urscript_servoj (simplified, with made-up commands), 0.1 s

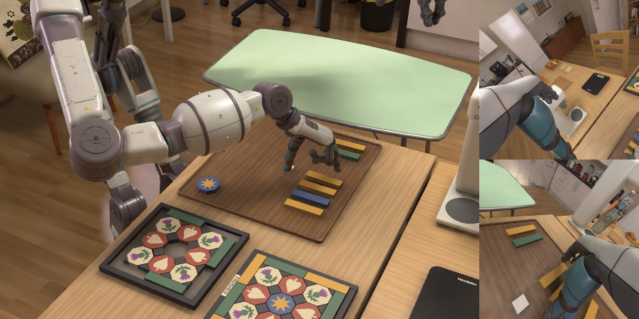R joints 83 22 -81 105 40 -63 37, 626 174 58, -1 0 -100, 68 74 -1, 77, tips 21 -8 153, 22 124 154, 9 55 93. L joints 93 49 -31 106 58 -106 33, 740 325 499, 0 0 -100, -100 0 0, 119, tips 22 14 152, 30 -130 154, 6 -130 154. Torso joints 465. Camera 1594 -889 1135, -62 52 -59, 65 76 -1
right: servoj([1.4454, 0.3771, -1.4202, 1.8260, 0.6971, -1.0963, 0.6433])
right: rq_move(89)
right: set_thumb([0.021, -0.008, 0.153])
right: set_index([0.022, 0.124, 0.154])
right: set_middle([0.009, 0.055, 0.093])
left: servoj([1.6257, 0.8469, -0.5414, 1.8432, 1.0110, -1.8421, 0.5824])
left: rq_move(0)
left: set_thumb([0.022, 0.014, 0.152])
left: set_index([0.030, -0.130, 0.154])
left: set_middle([0.006, -0.130, 0.154])
set_torso([0.465])

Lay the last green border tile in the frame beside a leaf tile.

right: servoj([1.4134, 0.2419, -1.4180, 1.7902, 0.5278, -1.2434, 0.8705])
right: rq_move(90)
right: set_middle([0.009, 0.055, 0.092])
left: servoj([1.6278, 0.8470, -0.5397, 1.8431, 1.0122, -1.8424, 0.5823])
set_torso([0.464])
